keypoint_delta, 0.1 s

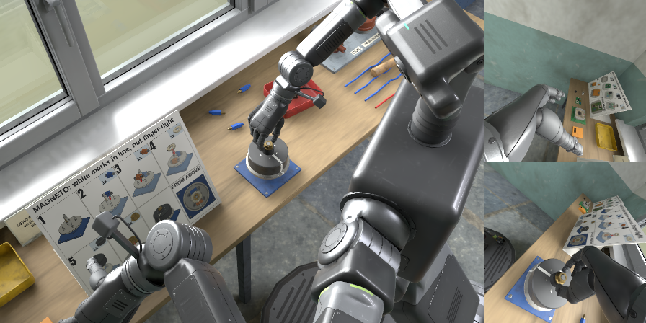R 51 1112 851, 0 100 1, -72 0 -69, 15, tips 15 25 124, 15 68 125, 6 44 74, -10 40 65, -22 39 59. L -275 775 294, -66 65 38, 38 -14 91, 96, tips 15 12 123, 21 -106 124, 4 -106 125, -13 -107 122, -28 -104 102. Base. Camera 1237, -1 81 58, 100 2 0

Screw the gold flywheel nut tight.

R500500500491501501511501497t500500500i500500500m500500500r500501500l500500500 L500500500 B500500500
